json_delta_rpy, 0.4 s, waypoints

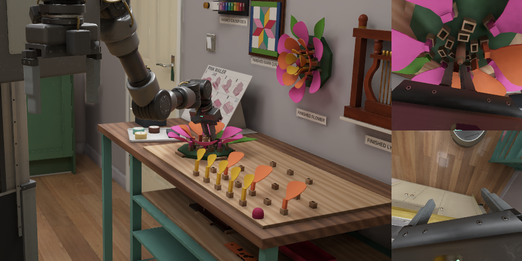R 505 -278 1261, 0 0 -100, 0 100 0, 110. L 22 858 909, -1 41 -91, -100 -4 0, 17. Base. Camera 1203 -893 1432, -57 79 -23, 81 59 2

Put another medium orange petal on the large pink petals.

{"right": {"position": {"x": 0.1, "y": -0.1, "z": -0.1}}, "left": {"position": {"x": 18.7, "y": -34.7, "z": 39.6}, "rotation": {"roll": 1.4, "pitch": 0.4, "yaw": -2.0}, "grip": 0.19}}
